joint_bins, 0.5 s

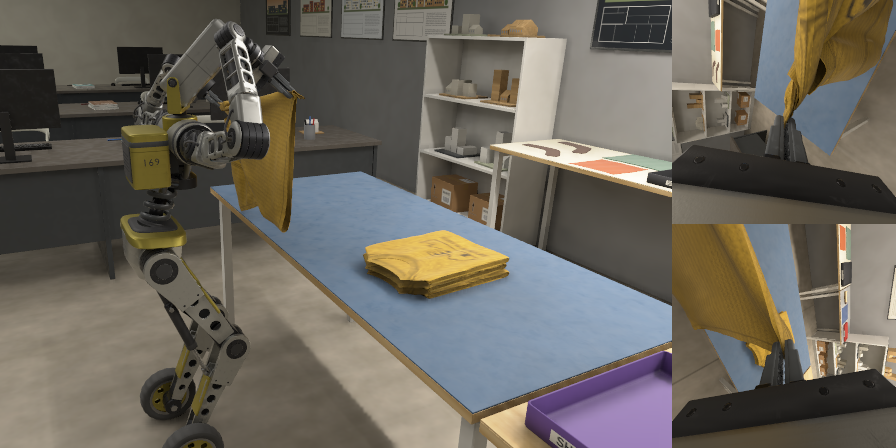R joints 158 78 -76 122 -69 114 -41, 259 -324 493, 76 0 -65, 65 0 76, 5. L joints 149 98 -75 142 -71 105 -43, 259 330 390, 76 -1 -65, -65 0 -76, 3. Torso joints 378. Base. Camera -357 -1731 646, 45 83 -32, 88 -47 3

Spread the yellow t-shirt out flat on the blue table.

108 128 118 128 114 114 122 0 104 126 108 126 102 107 122 4 128 128 128 128
